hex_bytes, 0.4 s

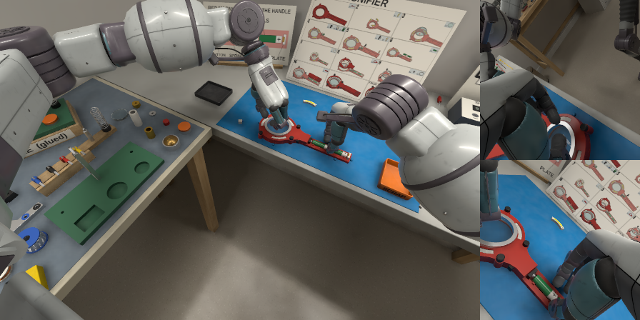R 257 471 410, 1 100 -1, 22 1 98, 19, tips 21 39 153, 30 79 155, 6 78 155. L 88 449 477, 14 98 10, -56 0 83, 7, tips 24 -39 133, 26 -78 135, 8 -54 93. Base. Camera 501, 0 80 60, 100 0 0

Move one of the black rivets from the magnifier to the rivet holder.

80680389C800800800FAE7FF83E7F18007DC7F28007E57EF8067FF81D800800800F08800800800800800800800800800800800800
